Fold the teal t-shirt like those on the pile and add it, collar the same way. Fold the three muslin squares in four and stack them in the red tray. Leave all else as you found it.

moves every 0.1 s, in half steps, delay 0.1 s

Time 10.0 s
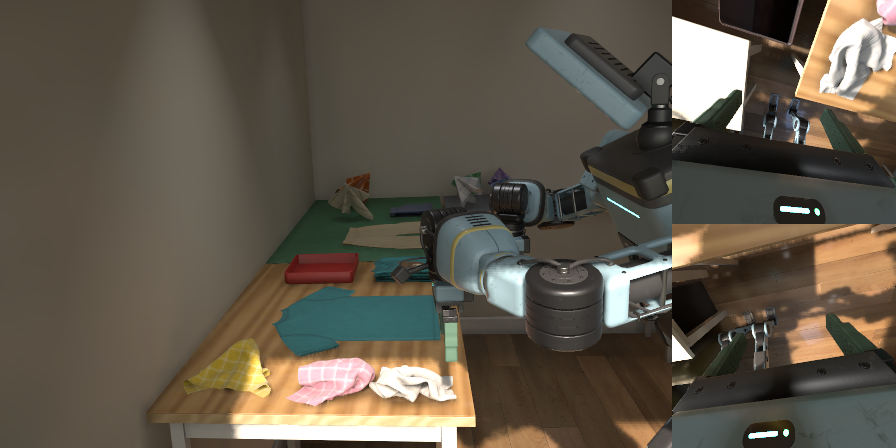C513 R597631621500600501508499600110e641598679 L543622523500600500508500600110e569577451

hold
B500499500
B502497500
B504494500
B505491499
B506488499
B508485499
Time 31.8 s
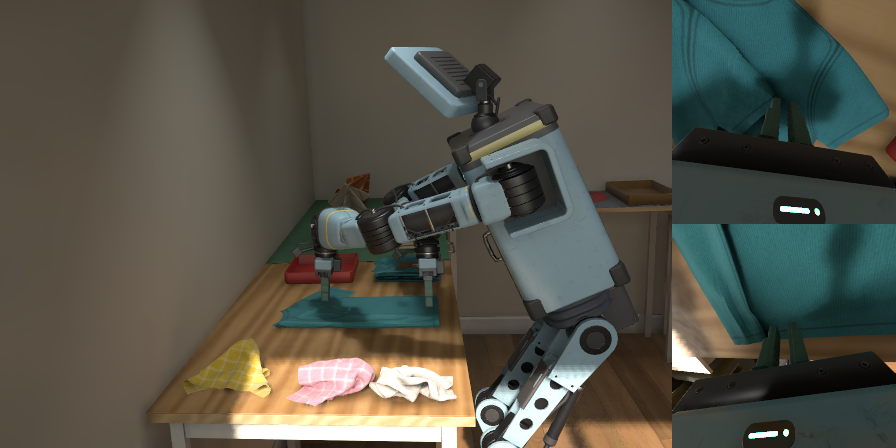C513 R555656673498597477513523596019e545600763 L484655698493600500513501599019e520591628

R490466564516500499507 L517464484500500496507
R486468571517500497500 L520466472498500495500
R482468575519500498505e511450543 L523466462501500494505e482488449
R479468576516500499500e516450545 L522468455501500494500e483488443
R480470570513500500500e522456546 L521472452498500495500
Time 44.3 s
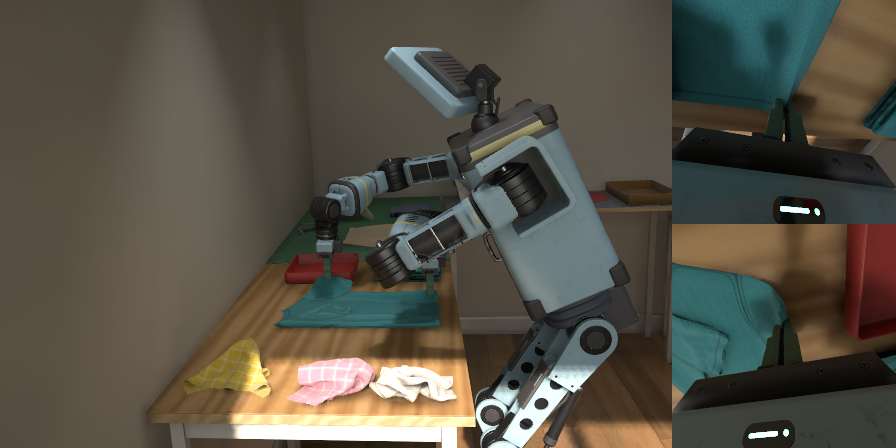C513 R485649719498599511513489599004e540580766 L558656696501598518513482598005e525610616

R496472454511500501500e472478456 L498488481514500498500
R495476451511500501500 L498490481514500498500
R494482448511500501500 L498490481514500498500
R494488448511500501500 L498492481516500499500
R493496446510500502500 L498496481516500499500e498504453
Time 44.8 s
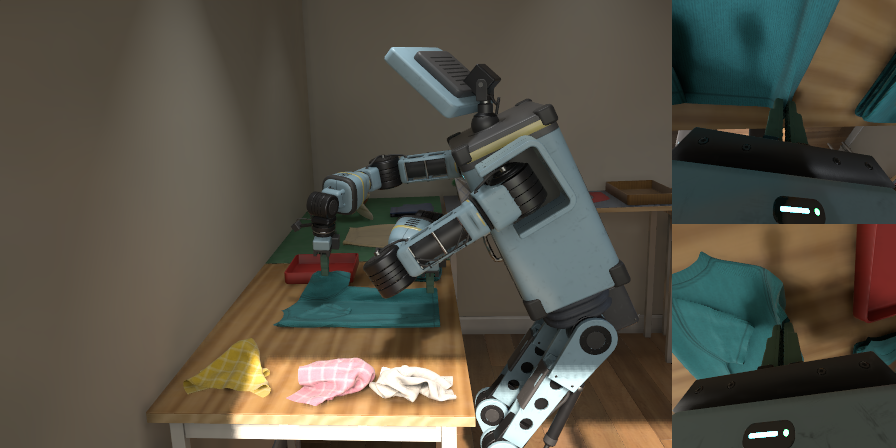C513 R484643705497598521513479597004e533576753 L558653690503595532513468594005e524611603

R494502444510500502500 L498500481516500499495e501504452
R495508446510500502500 L498502481516500499500e506506450
R494510448510500502500 L500502482516500499500
R495522449513500502500 L500506482516500499500
R494530453513500502500 L500510482516500499500
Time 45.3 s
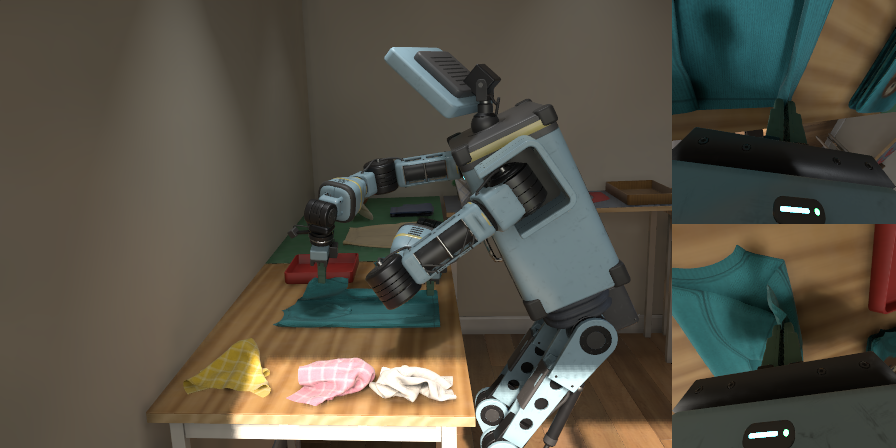C513 R482645691495595531514470594004e529578735 L557653686504589545512454588004e525613589

R495536460512500503500 L498514486517500497500
R496540467512500503500 L499514488519500498500
R498544477511500501500 L500516491518500500500
R498540486508500502500 L501516494515500501500
R499534493508498502500 L499514497512500499500
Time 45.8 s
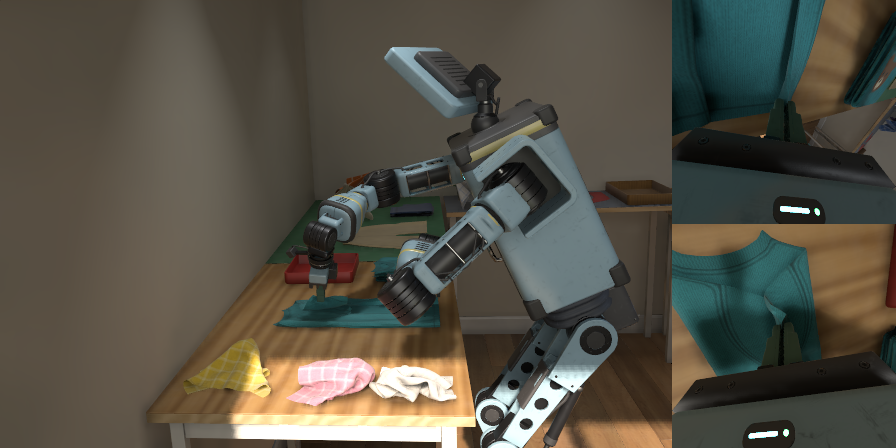C513 R481656683494591540515461591004e529584720 L557657682505581559512441580004e531617576

R500524496 L500508500507500499500
R499514497502500501500 L500504500
L500502500
hold
hold
R499500493e499494488 L500500496
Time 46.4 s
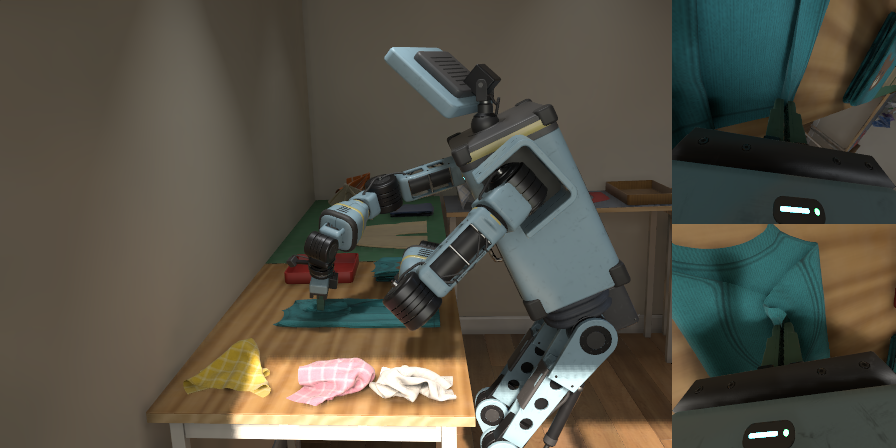C513 R480659682493590542514459590004e530586717 L557659682505579561512439578004e533618574

R498500486 L498500490
R499498479 L498498486
R499498479498500499513 L499498488497500501512
R499496488491500500500 L498496495487500500500
R500494496482500500519 L500494500473500501526e467482551
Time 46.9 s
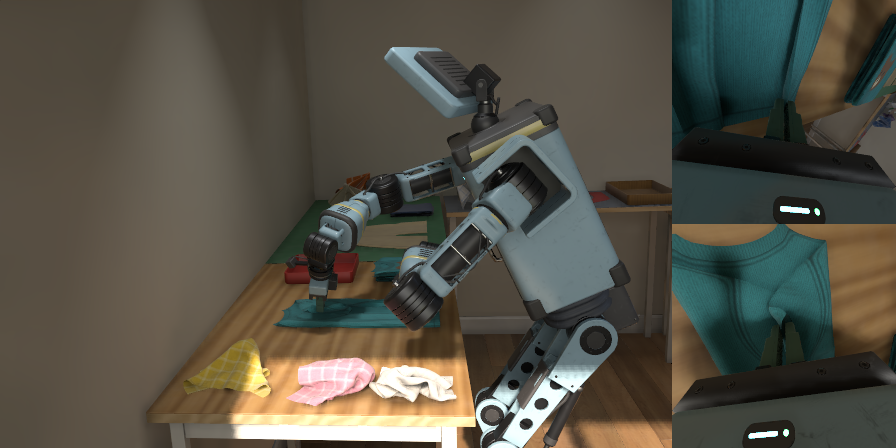C513 R480659678493591541514460590017e530586714 L556658680505580560512440579011e532617573

R497494501480500499500 L499492502468500502500
R497494501480498499516 L499494502468500502513
R501496498479498499500 L500496500468500502500
R501496498478500500500 L500496500468500502500
R500502500478500500500 L501502498468500502500
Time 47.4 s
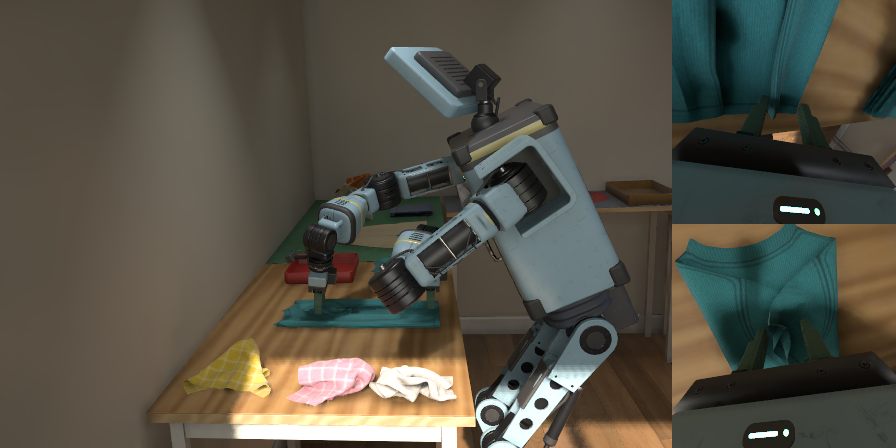C513 R480657677493597523514478597046e529585726 L556657680503594534513466593042e524612592

R498506499479500499497 L500506496465500503497e486482566
R499508497480498499500 L499510493468500502500
R500508491482498500491 L498508490472500502492
R498506481487500500500 L499508479479500501500
R496502467491500500492 L496506471488500501493
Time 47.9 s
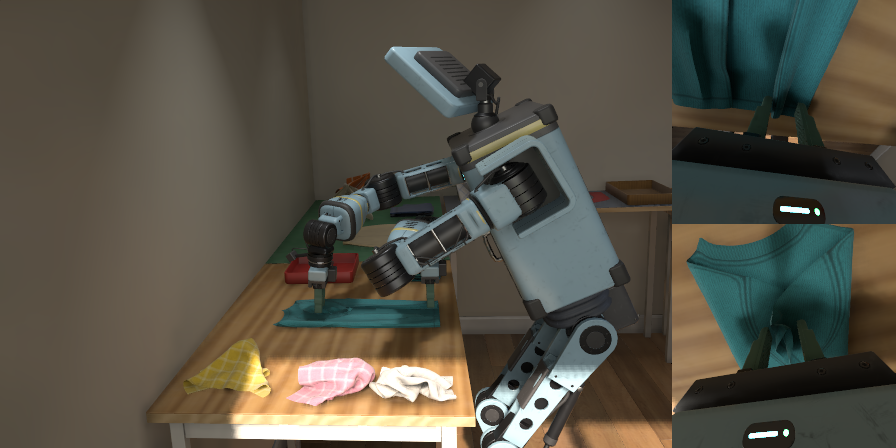C513 R480659676493600505513496599034e530588732 L556658678500600506513494599031e522609605

R495502460494500499500 L496504467493500501500
R496502458496500500494e498498468 L496502467493500501495
R497500461 L497500470
R496500463499500502494 L499500471500500500495
R496500463 L497502470e497492470
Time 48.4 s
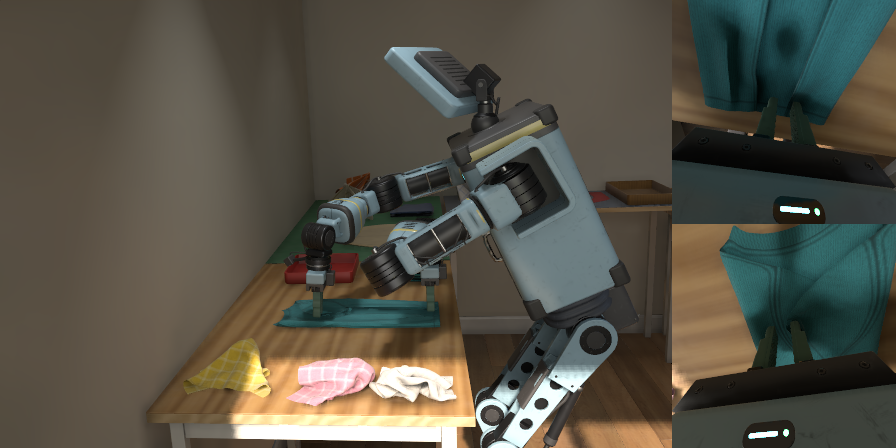C513 R478659666493600501513500599014e530588723 L555659669500600500513500599014e522608598

R496496467 L497498474
R497480474 L495480478
R497464483500500500507 L493464483498500499507
R499454502500500496500 L485454486
R501450527499500493510 L474450490500500500506
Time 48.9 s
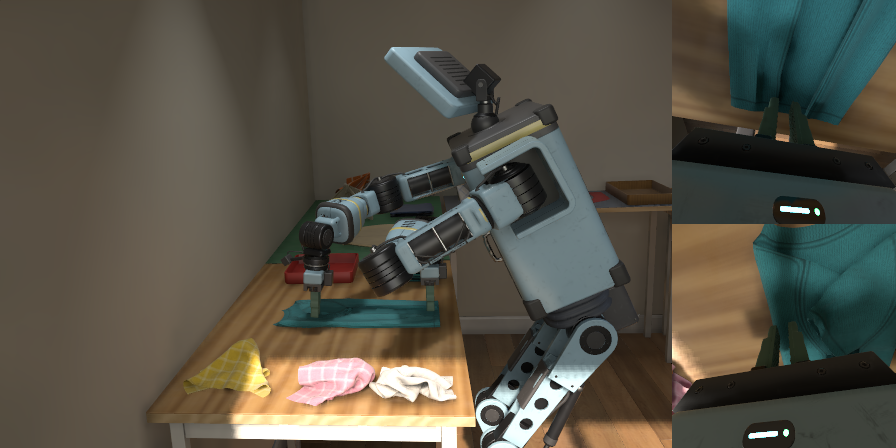C513 R477654659493600501513500599021e529585718 L553654663500600500513500599021e520604593

R502452552499500493500 L461452493
R504456566499500493500e495474566 L456456495
R504466562499500493500 L460466496
R502476547 L470478499
R501488525 L484488501
